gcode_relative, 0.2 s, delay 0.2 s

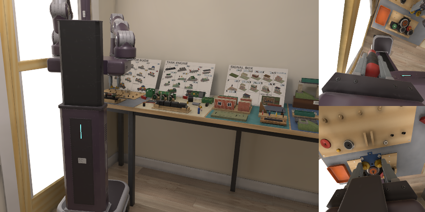R 451 -25 93, -2 0 -100, -28 -96 0, 56. L 263 237 358, -1 0 -100, -13 -99 0, 30. Base. Camera -1618 -545 507, 96 8 -26, 9 -100 3

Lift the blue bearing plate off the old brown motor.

T1 G91 G1 X8.5 Y-3.5 Z-25.4 A0.0 B0.0 C0.0 S15.9
T2 G91 G1 X0.0 Y0.0 Z0.0 A0.0 B0.0 C0.0 S20.6
